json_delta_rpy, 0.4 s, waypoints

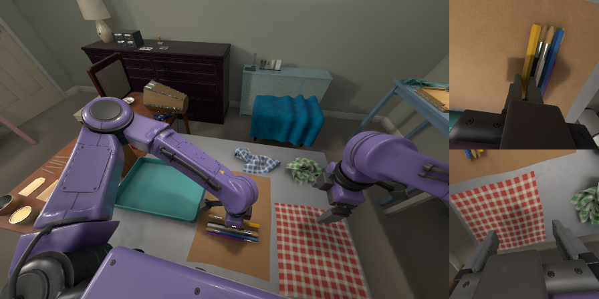R 360 -210 172, 0 0 -100, 100 0 0, 94. L 288 24 43, -1 0 -100, -100 -3 1, 12. Base. Camera 126 18 591, 64 15 -75, 23 -97 0

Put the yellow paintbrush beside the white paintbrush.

{"right": {"position": {"x": 0.1, "y": 0.0, "z": 0.1}}, "left": {"position": {"x": 5.1, "y": 0.0, "z": -16.7}, "rotation": {"roll": 0.1, "pitch": 0.0, "yaw": 0.1}, "grip": 0.10}, "base": {"forward": -0.1, "left": 0.0, "turn_left": 0.0}}
